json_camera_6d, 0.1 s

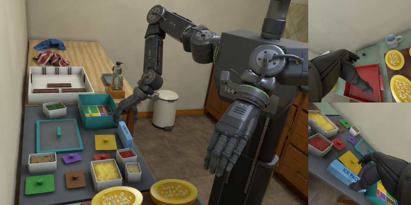R -115 79 1188, -12 91 40, -93 3 -35, 61, tips 13 3 105, 20 76 106, 5 76 105, -8 34 55, -18 33 50. L 133 108 584, -12 91 40, 61 -25 75, 81, tips 13 10 103, 18 -89 104, 3 -90 105, -11 -90 102, -24 -88 86. Base. Camera 1511, 12 -91 -40
{"right": {"position": [-0.115, 0.079, 1.188], "rotation": [0.334, 0.417, -0.845, -0.935, 0.034, -0.353], "gripper": 0.061, "thumb": [0.013, 0.003, 0.105], "index": [0.020, 0.076, 0.106], "middle": [0.005, 0.076, 0.105], "ring": [-0.008, 0.034, 0.055], "little": [-0.018, 0.033, 0.050]}, "left": {"position": [0.133, 0.108, 0.584], "rotation": [-0.781, -0.333, 0.529, 0.614, -0.250, 0.749], "gripper": 0.081, "thumb": [0.013, 0.010, 0.103], "index": [0.018, -0.089, 0.104], "middle": [0.003, -0.090, 0.105], "ring": [-0.011, -0.090, 0.102], "little": [-0.024, -0.088, 0.086]}, "base": [0.000, 0.000, 0.000]}

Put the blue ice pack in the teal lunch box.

{"right": {"position": [-0.118, 0.096, 1.196], "rotation": [0.325, 0.423, -0.846, -0.937, 0.026, -0.348], "gripper": 0.053, "thumb": [0.013, 0.007, 0.105], "index": [0.020, 0.072, 0.106], "middle": [0.005, 0.071, 0.105], "ring": [-0.008, 0.034, 0.055], "little": [-0.018, 0.033, 0.050]}, "left": {"position": [0.133, 0.108, 0.584], "rotation": [-0.781, -0.333, 0.528, 0.614, -0.250, 0.749], "gripper": 0.081, "thumb": [0.013, 0.010, 0.103], "index": [0.018, -0.089, 0.104], "middle": [0.003, -0.090, 0.105], "ring": [-0.011, -0.090, 0.102], "little": [-0.024, -0.088, 0.086]}, "base": [0.000, 0.000, 0.000]}
